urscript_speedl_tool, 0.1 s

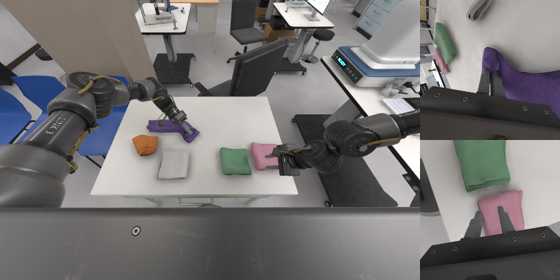R 251 551 239, -31 90 31, 0 -33 94, 34. L -110 611 434, 57 73 -39, -51 68 52, 5. Base. Camera 1434, 0 85 53, 100 0 0

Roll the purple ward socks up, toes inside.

speedl(in_tool([0.000, 0.000, 0.000, 0.00, 0.00, 0.00]), a=5) # right
rq_move(177) # right
speedl(in_tool([0.006, 0.015, -0.015, 0.00, 0.00, 0.00]), a=5) # left
rq_move(255) # left
set_base([0.000, 0.000, 0.00])
